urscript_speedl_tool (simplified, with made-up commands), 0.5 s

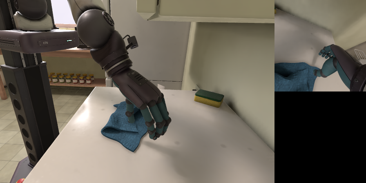R 25 225 333, 2 100 5, 86 0 -51, 60, tips 15 9 125, 21 84 126, 4 84 126, -13 84 122, -28 86 109. Camera 1135, 1 39 92, 100 -3 0

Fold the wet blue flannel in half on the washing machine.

speedl(in_tool([-0.021, -0.085, 0.006, 0.06, -0.04, -0.05]), a=5)
rq_move(80)
set_thumb([0.000, -0.006, 0.000])
set_index([0.000, 0.008, 0.000])
set_middle([0.000, 0.006, 0.000])
set_ring([0.000, 0.008, 0.000])
set_little([-0.002, 0.009, 0.000])
